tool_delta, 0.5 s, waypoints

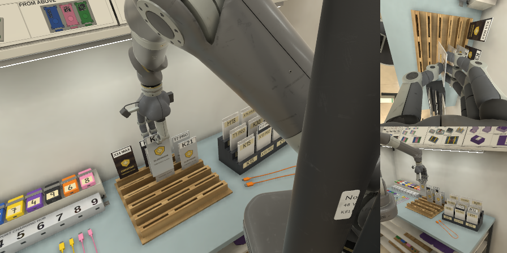R -158 438 659, -12 98 13, -53 -17 83, 0, tips 0 -10 175, 30 9 177, 0 9 177, -30 8 177. Camera 735, -6 53 85, 99 11 0

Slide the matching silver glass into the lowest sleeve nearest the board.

R310469451502503497500t500519490i500490495m500491496r500490496
